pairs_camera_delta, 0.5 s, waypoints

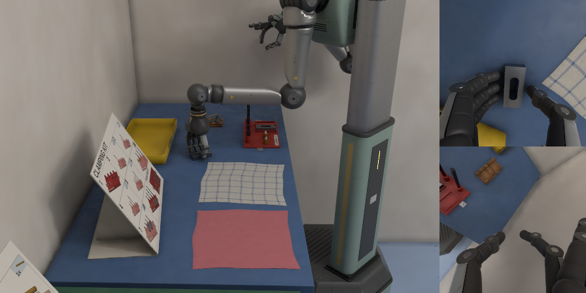R 203 -458 2196, -57 67 47, -56 -74 39, 24, tips 0 -22 145, 23 103 129, 0 20 147, -23 100 131. L -75 21 1891, 2 90 43, 45 37 -81, 46, tips 0 33 145, 23 -31 147, 0 -31 147, -23 -31 147. Base. Camera 1699, -2 -90 -43

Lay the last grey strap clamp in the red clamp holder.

R: position x=+0 y=+0 z=+0 grip=+1 thumb thumb_x=+0 thumb_y=+0 thumb_z=+0 index index_x=+0 index_y=+0 index_z=+0 middle middle_x=+0 middle_y=+0 middle_z=-1 ring ring_x=+0 ring_y=+3 ring_z=-3 | L: position x=+0 y=+0 z=+0 grip=-12 thumb thumb_x=+0 thumb_y=-6 thumb_z=+0 index index_x=+0 index_y=+8 index_z=+0 middle middle_x=+0 middle_y=+8 middle_z=+0 ring ring_x=+0 ring_y=+8 ring_z=+0 | base forward=+0 left=+0 turn_left=+0.0
